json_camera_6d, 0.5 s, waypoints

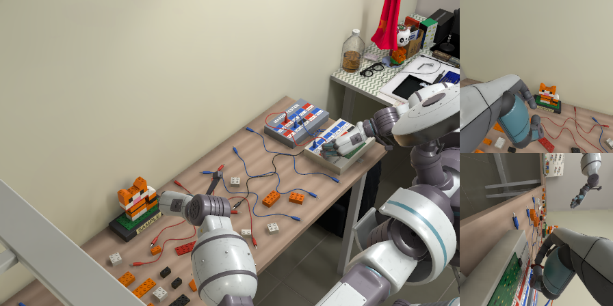R 348 -18 2209, -63 10 77, -67 44 -60, 0, tips 24 44 133, 28 70 136, 9 56 79. L -132 155 1718, 12 21 97, 98 13 -15, 6, tips 24 -39 133, 26 -77 135, 9 -54 92. Camera 1560, -1 -73 -68
{"right": {"position": [0.348, -0.018, 2.209], "rotation": [0.400, 0.893, 0.208, -0.666, 0.439, -0.603], "gripper": 0.000, "thumb": [0.024, 0.044, 0.133], "index": [0.028, 0.070, 0.136], "middle": [0.009, 0.056, 0.079]}, "left": {"position": [-0.132, 0.155, 1.718], "rotation": [0.163, -0.968, 0.190, 0.979, 0.135, -0.155], "gripper": 0.006, "thumb": [0.024, -0.039, 0.133], "index": [0.026, -0.077, 0.135], "middle": [0.009, -0.054, 0.092]}}

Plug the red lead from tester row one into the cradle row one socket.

{"right": {"position": [0.348, -0.017, 2.210], "rotation": [0.399, 0.893, 0.208, -0.666, 0.439, -0.603], "gripper": 0.000, "thumb": [0.027, 0.059, 0.126], "index": [0.030, 0.055, 0.127], "middle": [0.009, 0.056, 0.079]}, "left": {"position": [-0.133, 0.155, 1.718], "rotation": [0.163, -0.968, 0.190, 0.979, 0.135, -0.155], "gripper": 0.006, "thumb": [0.024, -0.039, 0.133], "index": [0.026, -0.077, 0.135], "middle": [0.009, -0.054, 0.092]}}
